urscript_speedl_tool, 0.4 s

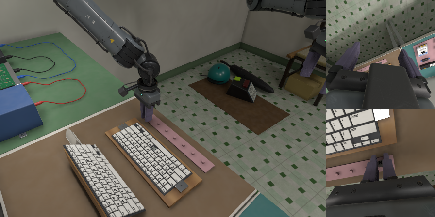R -53 551 627, -5 100 -4, -60 0 80, 15. L 431 321 525, -7 100 -7, 0 -7 -100, 94. Base. Camera 569, 1 63 77, 100 -2 0

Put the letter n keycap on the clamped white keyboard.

speedl(in_tool([0.039, -0.080, -0.040, 0.00, 0.50, -0.04]), a=5) # right
rq_move(224) # right
speedl(in_tool([0.000, 0.000, 0.000, 0.00, 0.00, 0.00]), a=5) # left
rq_move(0) # left
set_base([0.000, 0.000, 0.000])
